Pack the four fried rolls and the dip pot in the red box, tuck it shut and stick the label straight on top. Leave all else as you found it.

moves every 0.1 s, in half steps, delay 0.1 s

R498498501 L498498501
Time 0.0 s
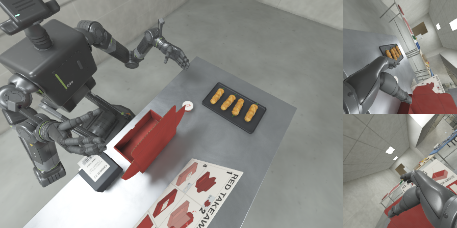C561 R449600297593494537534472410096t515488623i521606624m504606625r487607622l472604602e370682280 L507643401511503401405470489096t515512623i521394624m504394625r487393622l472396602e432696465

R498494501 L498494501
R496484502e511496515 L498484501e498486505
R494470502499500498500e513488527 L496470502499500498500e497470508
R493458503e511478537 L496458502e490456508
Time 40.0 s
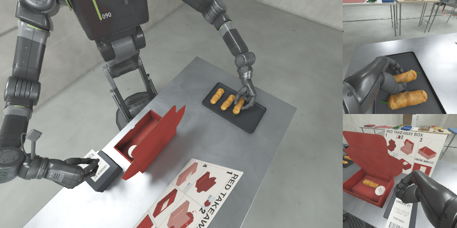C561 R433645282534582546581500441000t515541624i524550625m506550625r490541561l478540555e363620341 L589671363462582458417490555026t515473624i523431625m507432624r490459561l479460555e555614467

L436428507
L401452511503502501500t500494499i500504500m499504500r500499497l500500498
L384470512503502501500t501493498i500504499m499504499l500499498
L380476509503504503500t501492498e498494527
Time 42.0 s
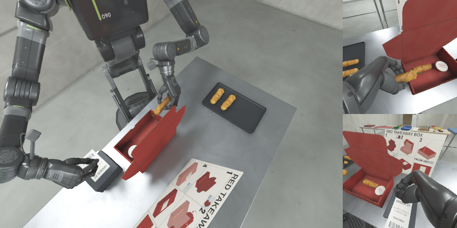C561 R432645282534582546581500441000t515541624i524550625m506550625r490541561l478540555e363620341 L484653342457587475422479559024t515472624i523433625m506433625r490457557l478458552e530635432

L413508421506504500500t500493498
L421518420505504502500t500492498e430492416
L428530426505504502500t501491498i500504499m500504499r500500499l501500499e434490430
L446550444e447496457
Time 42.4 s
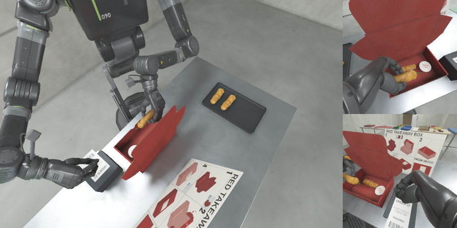C561 R432645282534582546581500441000t515541624i524550625m506550625r490541561l478540555e363620341 L471657329456587479424476560024t515472624i523433625m507433625r490457557l478458552e517634416

L470574469t501491498i500505499e463508489
L490586491e479518513
L499582503e487520521
L500566506e490516517
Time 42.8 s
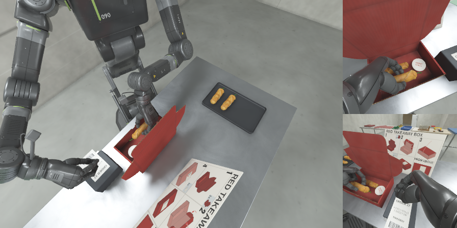C561 R432645282534582546581500441000t515541624i524550625m506550625r490541561l478540555e363620341 L466672325456588480424476560023t515472624i524434625m507433625r490457556l478458551e511636415

L500546506
L499528507t501493498i499504499
Lt500494499i500503500m499503499
L500502504r500500501l500500501
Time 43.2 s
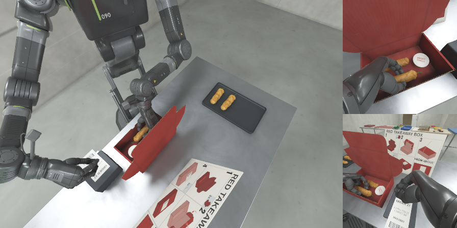C561 R432645282534582546581500441000t515541624i524550625m506550625r490541561l478540555e363620341 L466678325456588480424476560023t515472624i524434625m506434625r490457556l478458551e510638418

L501498502
hold
Lt501495499i499502499m500502499
Lt500498500i500501500m500501500
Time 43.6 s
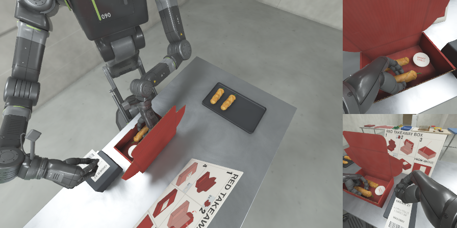C561 R432645282534582546581500441000t515541624i524550625m506550625r490541561l478540555e363620341 L466679325456587480424476560024t515472624i524434625m506433625r490458557l478458552e510638418

L503496501t500501500i500499500m500499500
Lt500501500i500499500m500499500
L504494500t500502500i500498500m500498500
L503480501t500502500i500497500m500498500
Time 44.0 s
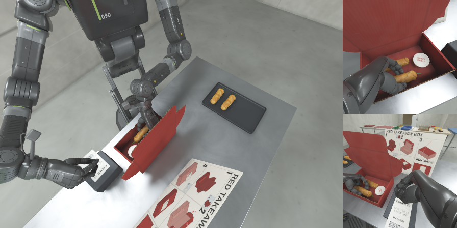C561 R432645282534582546581500441000t515541624i524550625m506550625r490541561l478540555e363620341 L466678325456587480424476560028t514474625i524432626m506431625r490458557l478458552e510638417

L503462501t500506500i500494500m500494500r500501501l500501501
L501432502m500495500r500500503l501502503
L504412505r500500504l500501502e515480479
L523406525r500501503l501502503
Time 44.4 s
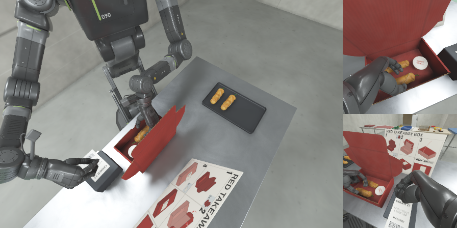C561 R432645282534582546581500441000t515541624i524550625m506550625r490541561l478540555e363620341 L466668325456587479424476560038t514479625i524426626m506426625r490458560l478460554e512636415

L547424550497500499500r500501502l501502503
L571452572495502498500r500500502
L583476585495502498500r500500502l500500502e576504579
L593490587495502498500r500500502e582498594
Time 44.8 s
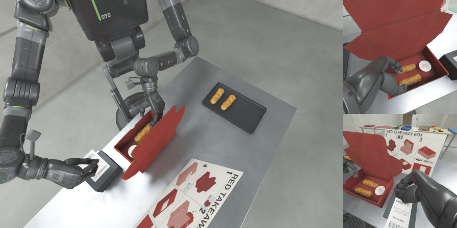C561 R432645282534582546581500441000t515541624i524550625m506550625r490541561l478540555e363620341 L478657336457587477424479561039t514480625i524426626m506426625r490459563l479462557e523635424

L596496584495502498500r500500502l500500501e581492601
L600498573493502499500l500500501e576482605
L606500568493502499500r500500502l500500501
L612502560493502499500r500501501
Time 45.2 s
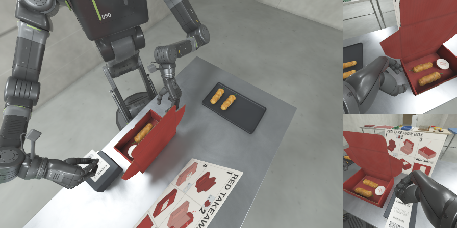C561 R432645282534582546581500441000t515541624i524550625m506550625r490541561l478540555e363620341 L497656350458587474424482563039t514480625i524426626m506426625r490459565l479462559e538632444

L614504554493502499500l500499501
L618508548492500497500r500501501
L617510542492500497500e549440592
L619514537492502497500
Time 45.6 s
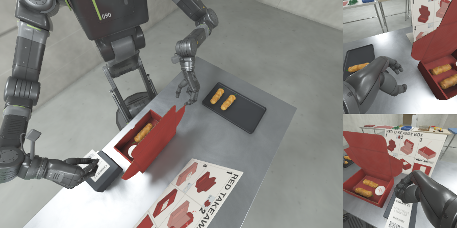C561 R432645282534582546581500441000t515541624i524550625m506550625r490541561l478540555e363620341 L518658360459586470425487564039t514480625i524426626m506426625r490460566l478461560e549624463

L622514533493502499500
L621518530493502499500
L622518527492500497500
L619522526492500497500
